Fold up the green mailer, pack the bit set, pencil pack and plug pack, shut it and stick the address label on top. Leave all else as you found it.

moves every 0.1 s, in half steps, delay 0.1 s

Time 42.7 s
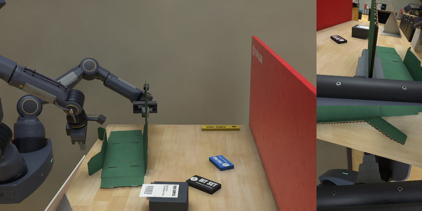C516 R425642577497590542505543410000e369543532 L483625639506500400400496494002e412586705

R533554463
R548534456
R561522461
R571518481
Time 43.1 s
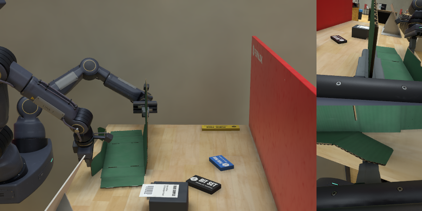C516 R434653570497590543505543410000e380549530 L483625639506500400400496494002e412586705

R577516501
R567508532e557528510
R556502555e551524518
R533498574
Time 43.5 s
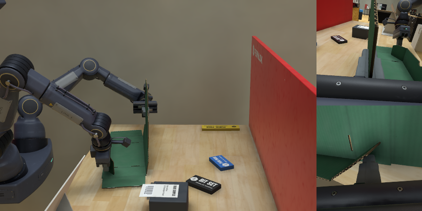C516 R449656572497590543505543410000e393555532 L483625639506500400400496494002e412585705

R508498579
R477498576
R458498564
R468498538
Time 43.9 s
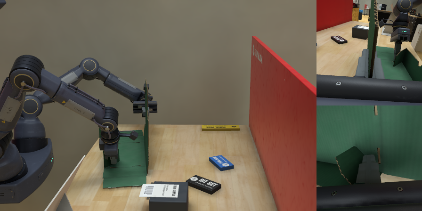C516 R449656589497591542505542410000e395554538 L483625639506499400400496494002e412585705

R487498514
hold
hold
R521494461503500499500
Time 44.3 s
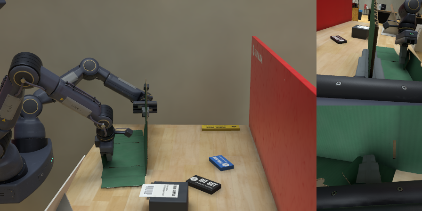C516 R447656592498591542505543410000e394553539 L483625639506499400400496494002e412586705

R541490424509500500500
R535480408520500501500
R521472410530498501500
R538472421535500501500
